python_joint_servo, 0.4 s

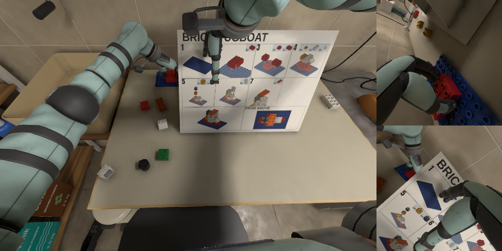R joints 114 64 -70 124 -133 108 -128, 441 -97 1130, 0 0 -100, 100 0 0, 81, tips 13 -10 103, 18 89 104, 3 90 105. L joints 84 16 -38 34 108 -83 -53, 663 5 926, 24 -3 -97, 8 100 -1, 42, tips 13 -13 104, 18 -68 106, 3 -68 105. Torso joints 226. Base. Camera 145 -9 1336, 54 -7 -84, -11 -99 2
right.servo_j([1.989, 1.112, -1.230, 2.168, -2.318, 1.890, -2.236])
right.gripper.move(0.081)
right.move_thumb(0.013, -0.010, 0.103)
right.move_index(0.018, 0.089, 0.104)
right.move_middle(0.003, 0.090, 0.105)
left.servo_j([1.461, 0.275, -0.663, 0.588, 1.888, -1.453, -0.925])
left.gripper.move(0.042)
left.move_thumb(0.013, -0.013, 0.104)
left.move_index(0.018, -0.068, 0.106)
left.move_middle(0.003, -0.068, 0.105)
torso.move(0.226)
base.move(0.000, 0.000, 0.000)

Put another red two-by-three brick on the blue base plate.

right.servo_j([1.987, 1.111, -1.232, 2.161, -2.318, 1.887, -2.240])
left.servo_j([1.467, 0.248, -0.656, 0.517, 1.884, -1.436, -0.980])
left.gripper.move(0.027)
left.move_thumb(0.015, -0.046, 0.094)
left.move_index(0.017, -0.046, 0.101)
left.move_middle(0.004, -0.055, 0.102)
